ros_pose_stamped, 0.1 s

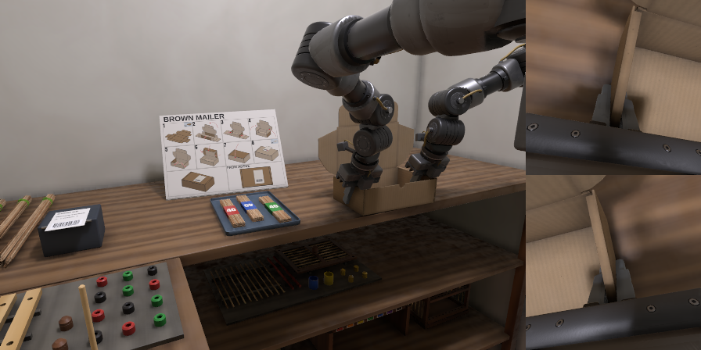R 594 -200 30, 45 -5 -89, -11 -99 0, 9. L 613 40 28, 45 -5 -89, -11 -99 0, 9. Base. Camera -121 651 362, 88 -40 -26, -43 -90 -4
right_pose: {position: {x: 0.5938, y: -0.1999, z: 0.0295}, orientation: {x: 0.971, y: -0.056, z: 0.232, w: 0.014}}
right_gripper: {position: 0.0091}
left_pose: {position: {x: 0.6126, y: 0.0397, z: 0.0285}, orientation: {x: 0.972, y: -0.054, z: 0.230, w: 0.013}}
left_gripper: {position: 0.0091}
base: {forward: 0.0000, left: 0.0000, turn_left: 0.000}

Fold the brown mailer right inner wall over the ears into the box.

right_pose: {position: {x: 0.6044, y: -0.1613, z: 0.0297}, orientation: {x: 0.969, y: -0.085, z: 0.231, w: 0.021}}
right_gripper: {position: 0.0000}
left_pose: {position: {x: 0.6380, y: 0.0770, z: 0.0285}, orientation: {x: 0.970, y: -0.080, z: 0.230, w: 0.020}}
left_gripper: {position: 0.0004}
